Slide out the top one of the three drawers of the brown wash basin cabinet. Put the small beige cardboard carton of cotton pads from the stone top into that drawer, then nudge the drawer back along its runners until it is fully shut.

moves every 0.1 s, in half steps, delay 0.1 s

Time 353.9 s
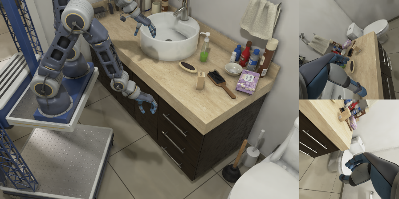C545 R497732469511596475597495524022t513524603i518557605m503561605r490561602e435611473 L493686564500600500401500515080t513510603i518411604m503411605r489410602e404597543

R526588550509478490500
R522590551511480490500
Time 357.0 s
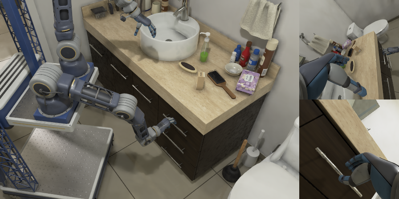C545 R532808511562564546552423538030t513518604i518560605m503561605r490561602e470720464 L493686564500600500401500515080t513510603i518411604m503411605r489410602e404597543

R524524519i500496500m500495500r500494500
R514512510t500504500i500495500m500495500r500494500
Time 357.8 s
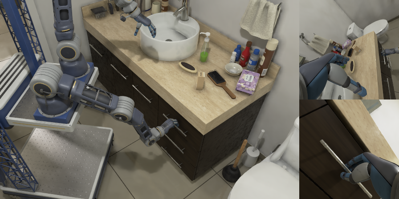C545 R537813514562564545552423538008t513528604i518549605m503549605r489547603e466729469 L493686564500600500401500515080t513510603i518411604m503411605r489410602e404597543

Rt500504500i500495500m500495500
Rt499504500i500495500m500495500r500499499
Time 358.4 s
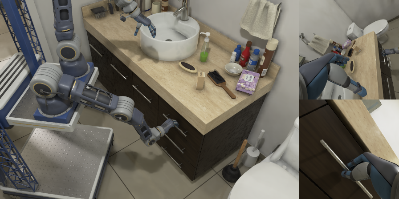C545 R537813514562564545552423538000t512532605i518545606m503542606r489544602e466729469 L493686564500600500401500515080t513510603i518411604m503411605r489410602e404597543

R491500494t506535477i498476486m501490493r501494498 L514504495t500489501i500512501m500512500r500512500
R483498487t505534478i498478487m501492495 L530512489i500513501m500512500r500512500
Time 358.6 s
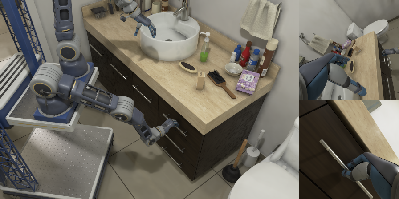C545 R537813514562564545552423538000t513534604i518543606m504540604r490543602e466729469 L493686564500600500401500515080t513508604i518414605m503413605r489413602e404597543

R471496478t505533479i497478488m500491495r501495498 L552520485t500497500i500503500m500499500r500506500
R459494468t505531481r501494497 L570526479500498500500t500488501i500505501m500502500r500505500
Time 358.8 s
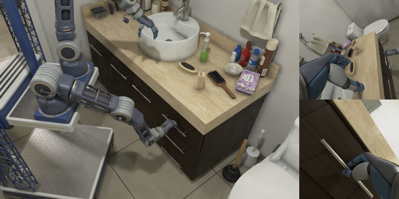C545 R536814513561565545552424538000t513537603i517543605m502539604r490543602e466729469 L498688563500600500401500515065t513500605i518423606m503422605r490421602e408597543

R446492461i498477488 L579530473t500496500i500503500m500504500
R439494455 L584532472501498498500t500486500i500507500m500506500
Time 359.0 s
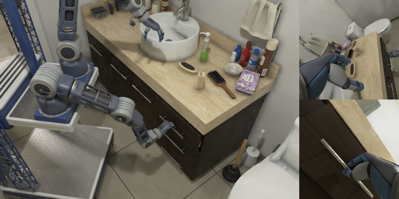C545 R531814510561565545552424538000t513536603i518543605m504538604r490542602e467727466 L506691560499600500401499514063t513497605i518423606m503420605r490423602e416598543

R431494449 L588534473t501474496i500514499m500509499
R424494445 L588534473t500497500i500501500m500502500
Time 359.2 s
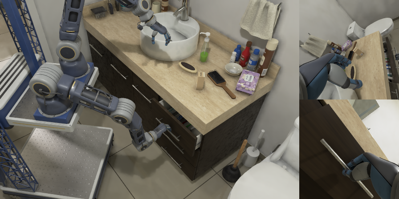C545 R524813505562564545552424538000t513536603i518543605m504538604r490542602e468725462 L516695558500600500401500514052t513491605i518428606m503424605r490425602e425601543

R420494442 L586534473t500509500i500496500
R420494442 L586532473501498498500
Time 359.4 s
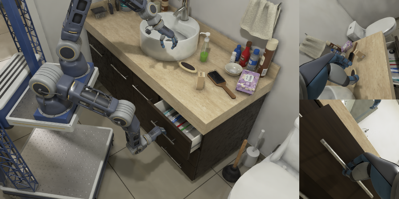C545 R516813499561565545552424538000t513536603i518543605m504538604r490542602e468724457 L525699555500600500401500514039t513482604i518432606m503427605r490425602e434605543

R420494442t505532480i498477487m500494496r500496498 L586532471
R420494444 L588534473500498500500
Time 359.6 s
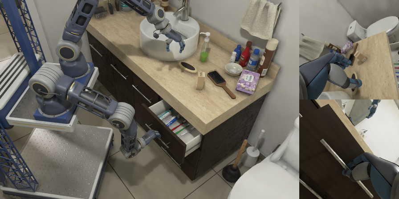C545 R508813493561565545552424538000t513536603i518542605m504538604r490542602e467723453 L535703552500600500401500513054t513493605i518427606m503426605r490425602e443609541

R424494445 L588536473
R429494448 L585536475501498498500
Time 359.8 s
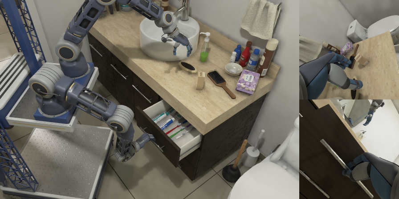C545 R499813487562565545552424538000t513536603i517542605m504538603r489542602e466723448 L545707549499600500401499512056t513495605i518426606m503426605r490425602e451615539

R437494455 L581540474
R448494463 L579546475e567574474
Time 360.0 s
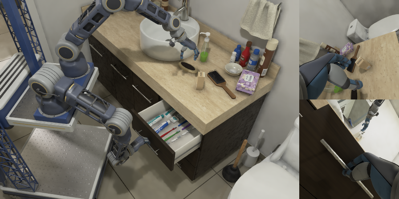C545 R492813481562564545552424538000t513535603i517542605m504538603r489542602e464724445 L554711546500600500401500512057t513495605i518426606m503426605r490425602e459621536

R462494473 L572548478
R472494480e488500474 L563546479
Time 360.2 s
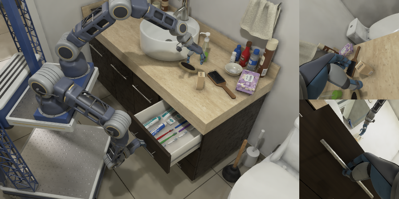C545 R487813478562564545552424538000t513535603i517542605m504538603r489541602e463724442 L563717543500600500401499512057t513495605i518426606m503426605r490425602e466629533

R484494490 L547536486
L529526491
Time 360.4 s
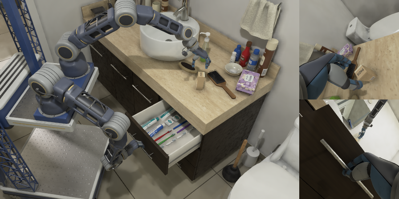C545 R485813476562564545552423538000t513535603i517542605m504537603r489541602e461725439 L570722541500600500401500512057t513495605i518426606m503426605r490425602e472637531

Rt506533479m501495497 L513512497
hold
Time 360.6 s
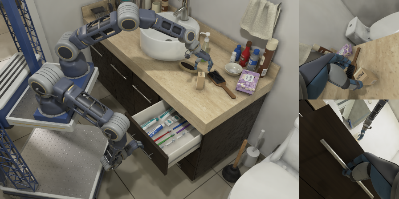C545 R485813476562564546552423538000t513535603i517542605m504537603r489541601e461725439 L572724540500600500401500512057t513495605i518426606m503426605r490425602e475642531

hold
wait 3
L498496501
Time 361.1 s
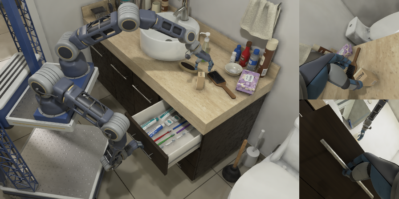C545 R485813476562564546552423538000t513535603i517542605m503537603r489541601e461725439 L573724540500600500401500512057t513495605i518426606m503426605r490425602e475642531

hold
hold
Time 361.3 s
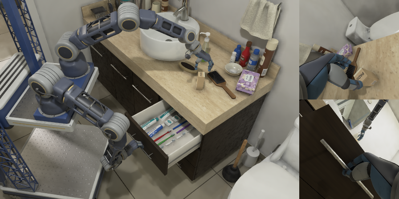C545 R485813476562564546552423538000t513535603i517541605m503537603r489541601e461725439 L573724540500600500401500512057t513495605i518426606m503426605r490425602e475642531

Rm501496498 L498498501
hold
Rm501493495r501497499 L498500501i500498500r500501500
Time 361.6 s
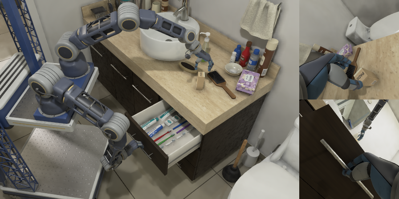C545 R485813476562564546552423538000t513535603i517541605m504537603r489541601e461725439 L572724540500600500401500512057t513495605i518426606m503426605r490425602e475642531

Rm500493495 L498516501t500496500i500501500m500501500
L496534501t500499500
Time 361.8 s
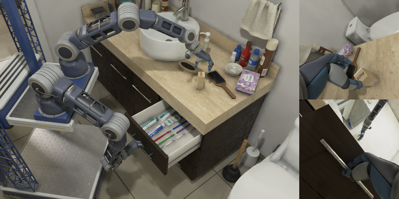C545 R485813476562564546552423538000t513535603i517541605m505537604r489541601e461725439 L572724540500600500401500512057t513495605i518426606m503426605r490425602e475642531

L496550499498498499500t500496500i500501500r500501500
L498556501t500496500i500502500m500505500r500505500
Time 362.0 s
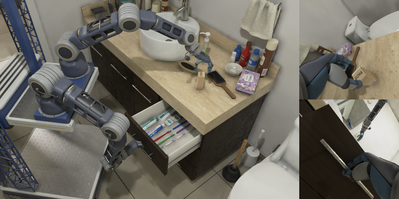C545 R485813476562564546552423538000t513535603i517541605m504537603r490541602e461725439 L572728540500600500401500512054t513494605i518426606m503426605r490426602e476644532

L498554501i500503500
L498540499t500496500m500505500r500505500
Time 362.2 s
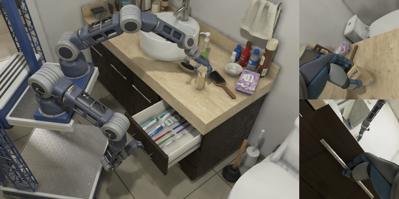C545 R485813476562564546552423538000t513535603i517541605m504537603r490541602e461725439 L572734540500600500401500511052t513492605i518427606m503427605r490427602e477647533

L498520501t500496500i500503500m500505500r500505500
L498504501i500503500m500505500r500505500
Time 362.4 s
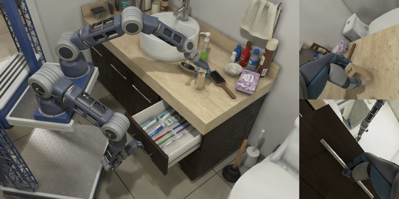C545 R485813476562564546552423538000t513535603i517541605m504537603r490541602e461725439 L572739540500600500401500511047t513490605i518429606m503431605r490430602e479649534

Lt500496500i500503500m500505500r500505500
Li500504500m500505500r500505500
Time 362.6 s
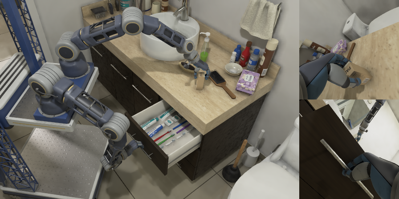C545 R485813476562564546552423538000t513535603i517541605m504537603r490541602e461725439 L572740541500600500401500511043t513488605i518430606m503434605r490433602e479649535

Lt500496500i500505500m500505500r500505500
Lt500496500i500505500m500505500r500505500
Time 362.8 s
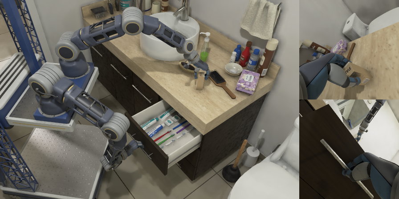C545 R485813476562564546552423538000t513535603i517541605m504537603r490541602e461725439 L572740540500600500401500511039t513486605i518432606m504437605r490436602e479649535

Lt500499500i500506500m500501500r500505500
Lt499501500i500507500r500505500
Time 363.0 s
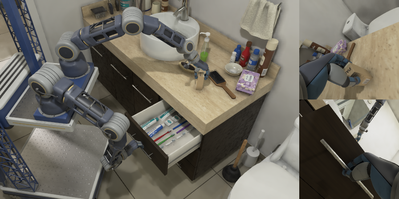C545 R485813476562564546552423538000t513535603i517541605m504537603r490541602e461725439 L572740540500600500401500511035t513485605i518435606m503439606r490439602e479649535

Li500507500r500499500
Lr500499500
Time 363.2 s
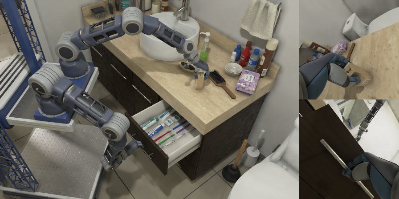C545 R485813476562564546552423538000t513535603i517541605m504537603r490541602e461725439 L572740540500600500401500511034t513486605i518439606m503439606r490441602e479649535

Lt500492499i500502499m500502499r500501500
Lt501487498i500504498m500503499
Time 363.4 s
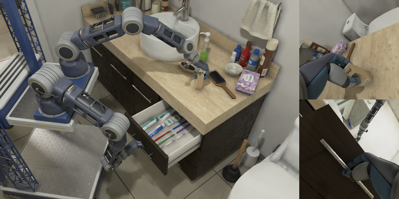C545 R485813476562564546552423538000t513535603i517541605m504537603r490541602e461725439 L572740540500600500401500511034t512487605i518441606m503439606r490440602e479649535

L498494501m500503499
L498478499i500506499r500502499
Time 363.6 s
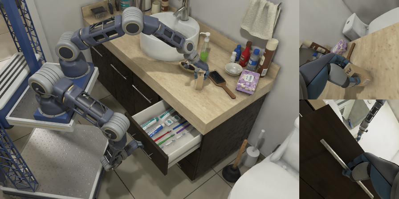C545 R485813476562564546552423538000t513535603i517541605m504537603r490541602e461725439 L572740540500600500401500511032t513485605i518440606m503440605r489441603e479649535

Rm501493495r500498499 L497460497m500503499r500503499
L485442486
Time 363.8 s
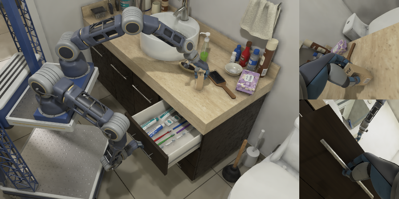C545 R485813476562564546552423538000t513535603i517541605m504537603r490541602e461725439 L572739540500600500401500511031t513484605i518440605m503440605r489441603e478648535

L473438470502498501500r500502500
L455456445502496501500
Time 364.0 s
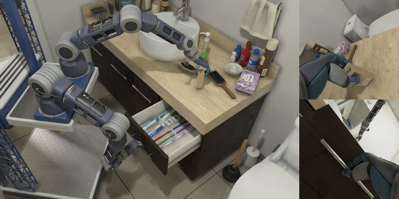C545 R485813476562564546552423538000t513535603i517541605m504537603r489541602e461725439 L571733539500600500401500511031t513485605i518440606m503440605r489441602e476644533

L439484426500494500500e460454446
L432496420e460458446
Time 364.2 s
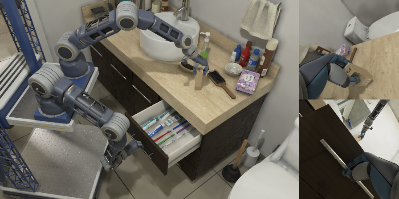C545 R485813476562564546552423538000t513535603i517541605m504537603r489541602e461725439 L567728533500600500400500509031t513485605i518441606m503440605r489441603e472638528

L432498420500496500500e460464446
L433498418500494500500e458468446
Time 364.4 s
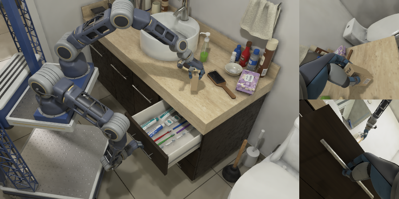C545 R485813476562564546552423538000t513535603i517541605m504537603r489541602e461725439 L559728525500600500400500508031t513485605i518441606m503440605r489441603e468634522

L431500418499494502500
L433498418499494502500
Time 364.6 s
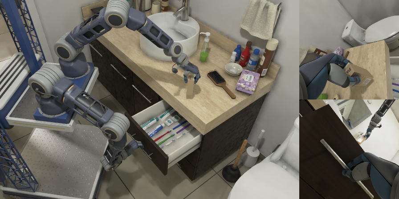C545 R485813476562564546552423538000t513535603i517541605m504537603r489541602e461725439 L552728516501600500400501505031t513485605i518441606m503440605r489441603e463630517

L433500418500494500500
L437510417500494500500
